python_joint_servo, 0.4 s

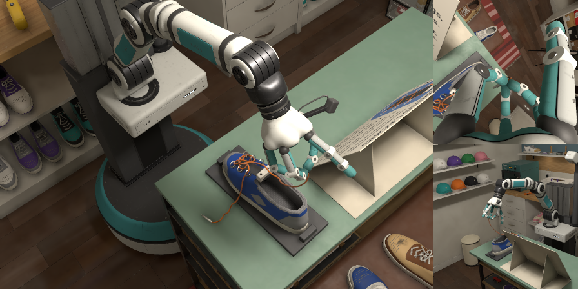R joints 1 26 52 1 67 89, 781 -3 292, 56 0 -83, 0 -100 0, 2, tips 0 -8 134, 97 -31 142, 6 7 134, -7 8 134, -94 -30 142. Torso joints 475. Base. Camera 1087 -420 1114, -48 33 -81, 66 75 -8
arm.servo_j([0.010, 0.455, 0.913, 0.011, 1.178, 1.559])
arm.gripper.move(0.002)
arm.move_thumb(0.000, -0.008, 0.134)
arm.move_index(0.097, -0.031, 0.142)
arm.move_middle(0.006, 0.007, 0.134)
arm.move_ring(-0.007, 0.008, 0.134)
arm.move_little(-0.094, -0.030, 0.142)
torso.move(0.475)
base.move(0.000, 0.000, 0.000)

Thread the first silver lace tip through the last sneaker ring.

arm.servo_j([0.009, 0.483, 0.826, 0.010, 1.237, 1.560])
arm.gripper.move(0.000)
arm.move_thumb(0.000, -0.003, 0.130)
arm.move_middle(0.002, 0.004, 0.131)
arm.move_ring(-0.003, 0.004, 0.130)
torso.move(0.457)
